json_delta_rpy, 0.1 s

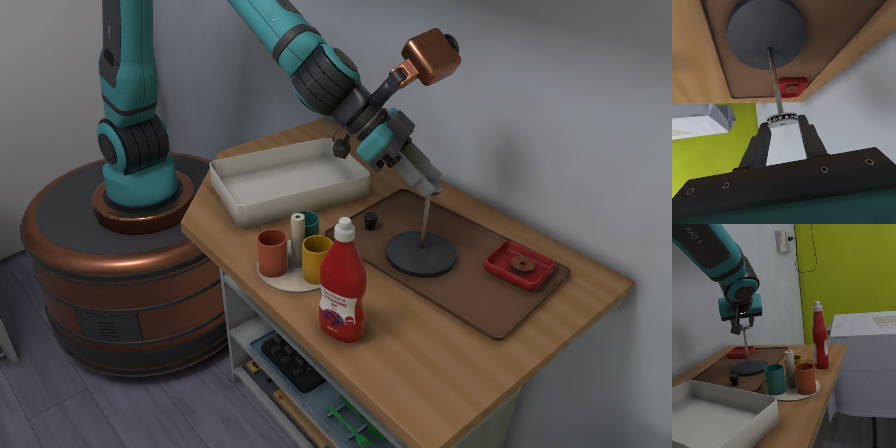R 866 166 832, 68 39 -62, -50 86 0, 38. Camera 1363 -460 1287, -62 54 -57, 65 76 2

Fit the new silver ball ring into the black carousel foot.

{"arm": {"position": {"x": 0.0, "y": 0.2, "z": -5.3}, "grip": 0.30}}
